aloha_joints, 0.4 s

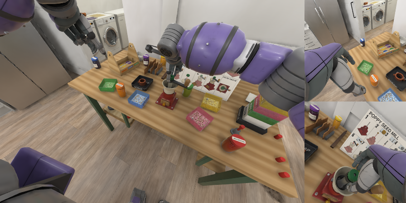R joints 111 5 -91 77 54 -86 85, 581 69 190, 0 -1 -100, 98 -19 0, 45, tips 15 17 124, 24 77 125, 7 76 125, -10 40 66. L joints 132 73 -81 129 70 -114 119, 428 329 357, 32 -12 -94, -36 -93 -1, 44, tips 15 -6 124, 15 -87 125, 6 -43 74, -10 -40 66. Torso joints 475. Base. Head 18 49. Camera 138 24 501, 62 21 -76, 31 -95 0
[2.299, 1.267, -1.411, 2.248, 1.221, -1.984, 2.085, 0.46, 0.015, -0.006, 0.124, 0.015, -0.087, 0.125, 0.006, -0.043, 0.074, -0.010, -0.040, 0.066, 1.940, 0.084, -1.588, 1.349, 0.947, -1.500, 1.485, 0.46, 0.015, 0.017, 0.124, 0.024, 0.077, 0.125, 0.007, 0.076, 0.125, -0.010, 0.040, 0.066, 0.475, 0.000, 0.000, 0.000, 0.320, 0.861]

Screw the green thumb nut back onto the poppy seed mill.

[2.297, 1.268, -1.413, 2.248, 1.219, -1.983, 2.086, 0.46, 0.015, -0.006, 0.124, 0.015, -0.087, 0.125, 0.006, -0.043, 0.074, -0.010, -0.041, 0.066, 1.914, 0.250, -1.553, 1.423, 1.101, -1.120, 0.834, 0.46, 0.015, 0.017, 0.124, 0.024, 0.077, 0.125, 0.007, 0.076, 0.125, -0.010, 0.040, 0.066, 0.476, 0.000, 0.000, 0.001, 0.320, 0.861]
